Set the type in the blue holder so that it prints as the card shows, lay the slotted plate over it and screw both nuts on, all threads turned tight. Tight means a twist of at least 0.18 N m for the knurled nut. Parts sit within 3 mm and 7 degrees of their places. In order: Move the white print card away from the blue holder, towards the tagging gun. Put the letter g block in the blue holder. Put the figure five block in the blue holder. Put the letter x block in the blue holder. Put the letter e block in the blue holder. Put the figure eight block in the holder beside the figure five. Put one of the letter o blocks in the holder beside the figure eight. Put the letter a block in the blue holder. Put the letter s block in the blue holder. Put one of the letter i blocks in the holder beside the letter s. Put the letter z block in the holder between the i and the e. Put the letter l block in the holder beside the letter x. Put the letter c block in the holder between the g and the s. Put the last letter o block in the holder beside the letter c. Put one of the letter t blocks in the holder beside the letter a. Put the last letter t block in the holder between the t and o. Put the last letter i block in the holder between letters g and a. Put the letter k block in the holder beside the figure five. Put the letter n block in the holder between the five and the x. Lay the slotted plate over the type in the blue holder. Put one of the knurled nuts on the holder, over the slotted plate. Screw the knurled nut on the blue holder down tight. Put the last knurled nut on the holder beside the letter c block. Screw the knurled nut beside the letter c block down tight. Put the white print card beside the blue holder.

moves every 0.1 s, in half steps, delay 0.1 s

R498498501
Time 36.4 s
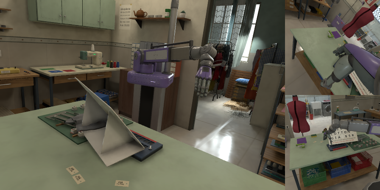C516 R585559495500600500468500405093t515490622i521603619m504605623r487605619l472601598e577512544

E510501
E534502
E561504
E575505
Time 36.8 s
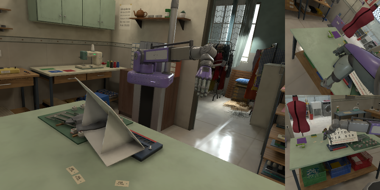C516 R585559495500600500468500405093t515490622i521603619m504605623r487605619l472601598e577512544

E566504
E542503
hold
hold
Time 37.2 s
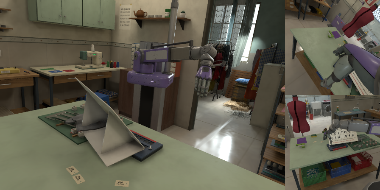C516 R585559495500600500468500405093t515490622i521603619m504605623r487605619l472601598e577512544

hold
hold
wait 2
B501501499
B503507497
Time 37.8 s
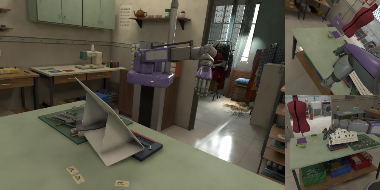C516 R585559495500600500468500405093t515490622i521603619m504605623r487605619l472601598e577512544

B506516493
B509526488
B513534484
B516542480
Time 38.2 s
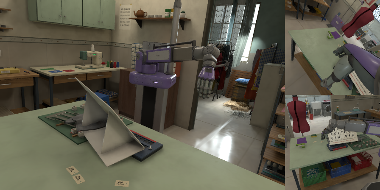C516 R587559488500600500465500406093t515490622i521603619m504605623r487605619l472601598e580513538

B519549476
B521555473
B523559472
B524561471
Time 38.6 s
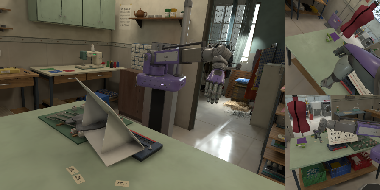C516 R592559467500600500458500409093t515490622i521603619m504605623r487605619l472601598e588512519

B526564469
B525563469
B524562470
B523559472
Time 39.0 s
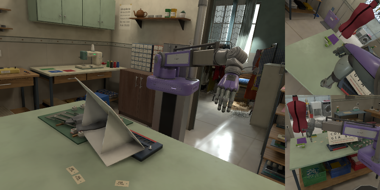C516 R595559441500600500450500413093t515490622i521603619m504605623r487605619l472601598e596512494

B522554474
B519549476
B516542480
B513534484
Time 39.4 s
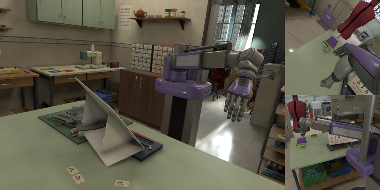C516 R596559419500600500444500417093t515490622i521603619m504605623r487605619l472601598e601512471

B509525488
B506515493
B503507497
hold
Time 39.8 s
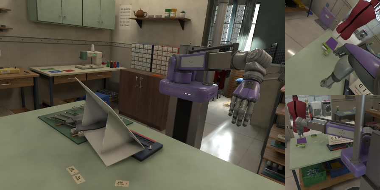C516 R596559410500600500441500419093t515490622i521603619m504605623r487605619l472601598e603512460

hold
hold
hold
hold
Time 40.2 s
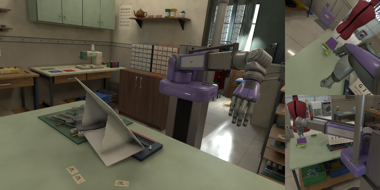C516 R596559410500600500441500419093t515490622i521603619m504605623r487605619l472601598e603512459

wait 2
Rr500499500
Ri501500500m501500500r500482503l500494503
Ri502500500m502500500r501452496l501474507
Ri502500500r502438475l507445495
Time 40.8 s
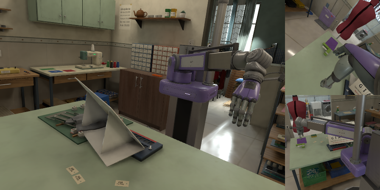C516 R596559410500600500441500419093t515490622i522603619m504605623r487594622l472598600e603512459

Rr503449462l509441475
Rr503473464l508460467
Rr501491483l503485477
Rr501498496l502496490
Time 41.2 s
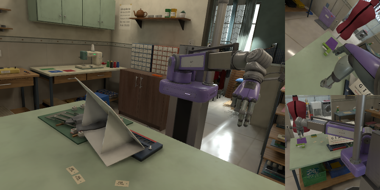C516 R596559410500600500441500419093t515490622i523603619m506605623r491533584l480534578e603512459

R498494501t500502500i500499501m500498500r500499495l502499496
R495478504t500505500i500496502m500495500
R486456505502500499500t500508500i500493502m500492500r500499496l501500498
R465436510503502498500t500510500i500491503m500490500
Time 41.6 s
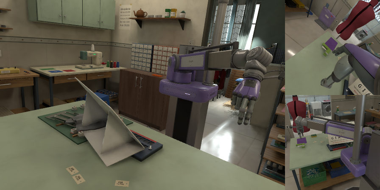C516 R596556410500600500441500419093t515494622i523601620m506602623r491532579l482532571e603511459

R441428518506504495500t500511500i500490502m500489500
R416434527509506496500t500511500i500492502m500489500
R395446532513506493500t500511500i500491501m500489500
R384466535513506493500t500509500i500492501m501494500
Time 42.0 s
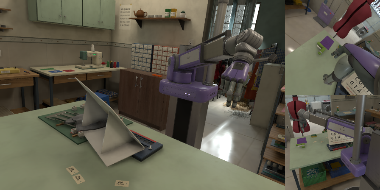C516 R582543414503600505439506421067t515507622i523590623m506588623r491532579l482532570e593499460

R378482537514508492500t500507500i500495500m501495500
R374492537514508492500i500497500m500496500
R374496537513508491500t500498500i500498500
R374498537513508491500t500499500i500497500
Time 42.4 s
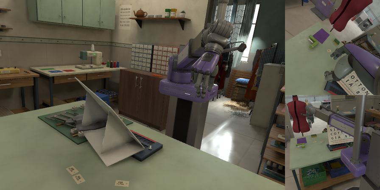C516 R557540422510598515436518425052t515515622i523583623m506581623r491532579l482532570e570493462

R374500537514508492500t500497500i500501500
R375498536513508493500t500509499i500497500m500494499r500499497l501500499
R378498536513508493500t500501500i500501500m500499500r500500499l500500501
R377498538513506491500t500502500m500499500l500500501
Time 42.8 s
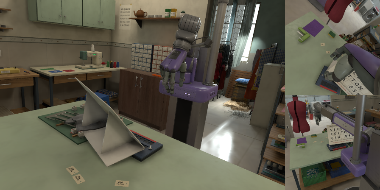C516 R532540429518596523433529431048t515516622i523581623m506578623r491531578l482532570e546491463

R377500538513506491500t501510498i500496500m500496499r500499497l501500499
R373500540513508491500t500499500i500501500m500502500r500500499l500500501
R377500538513508493500t500498500i500502500m500502500
R377498538513508493500t499494501i500501500m500504501r500500501
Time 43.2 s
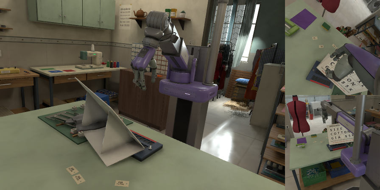C516 R506540437526592530433540438044t516520621i523580623m506577622r491531577l482532570e521490464

R377498538513508491500
R375500539512508489500t500498500
R375500539512506489500
R375498539511506492500
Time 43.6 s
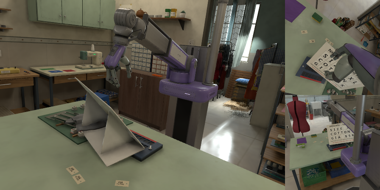C516 R480540445535586536433550446050t515515622i523580623m506580623r491531579l481532571e496489465

R377498538511508492500
R378502539510508490500
R379506538512506489500
R396522534510506493500
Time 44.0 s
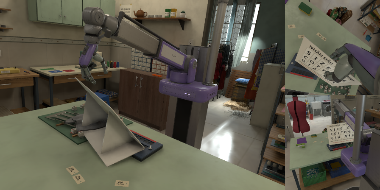C516 R455540453544580541434560453050t515515622i523580623m506580623r491531579l481532571e469489466

R420538526508504494500
R455546516
R481542509
R500526503
